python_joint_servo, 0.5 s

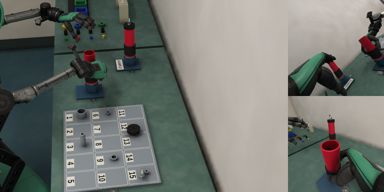R joints -9 17 9 106 52 -53 8, 452 -225 89, 14 61 -78, 99 -16 5, 46, tips 20 14 124, 26 76 125, 8 75 124, -10 43 56, -22 42 51. L joints 30 7 -16 64 95 -57 -86, 568 -13 158, 27 -66 -70, -26 65 -71, 96, tips 15 12 123, 21 -106 124, 4 -106 125, -12 -107 122, -28 -104 102. Torso joints 341. Base. Camera -525 -1660 1184, 54 61 -58, 75 -67 0
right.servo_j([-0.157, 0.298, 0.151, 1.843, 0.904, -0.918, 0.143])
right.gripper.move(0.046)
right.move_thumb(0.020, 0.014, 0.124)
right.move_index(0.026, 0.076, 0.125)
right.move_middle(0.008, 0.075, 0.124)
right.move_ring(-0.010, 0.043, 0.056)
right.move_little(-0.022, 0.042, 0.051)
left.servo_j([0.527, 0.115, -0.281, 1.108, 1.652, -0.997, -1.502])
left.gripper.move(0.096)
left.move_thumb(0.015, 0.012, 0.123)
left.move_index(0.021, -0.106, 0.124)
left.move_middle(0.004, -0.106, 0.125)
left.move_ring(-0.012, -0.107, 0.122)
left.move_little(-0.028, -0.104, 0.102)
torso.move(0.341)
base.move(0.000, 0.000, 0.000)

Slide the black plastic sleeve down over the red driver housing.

right.servo_j([-0.158, 0.289, 0.145, 1.842, 0.873, -0.919, 0.163])
right.gripper.move(0.031)
right.move_thumb(0.020, 0.060, 0.108)
right.move_index(0.021, 0.053, 0.119)
right.move_middle(0.006, 0.054, 0.118)
right.move_ring(-0.010, 0.042, 0.056)
right.move_little(-0.021, 0.041, 0.052)
left.servo_j([0.533, 0.113, -0.282, 1.100, 1.652, -0.997, -1.503])
